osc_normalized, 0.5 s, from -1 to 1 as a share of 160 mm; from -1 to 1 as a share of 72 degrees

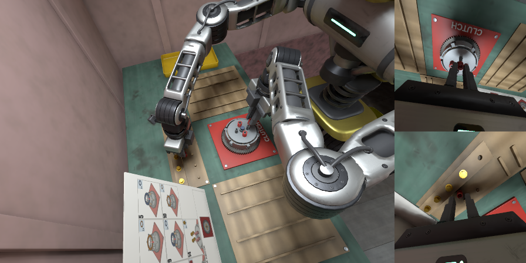R 525 8 44, 0 0 -100, -50 -87 0, 24. L 283 3 110, 21 0 -98, -1 100 0, 14. Base. Camera 505 312 599, -7 -54 -84, -96 26 -9

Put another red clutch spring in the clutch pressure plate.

[0.000, 0.000, 0.000, 0.000, 0.000, 0.000, 0.57, 0.001, -0.004, -0.027, 0.004, 0.000, 0.001, 0.86, 0.000, 0.000, 0.000]
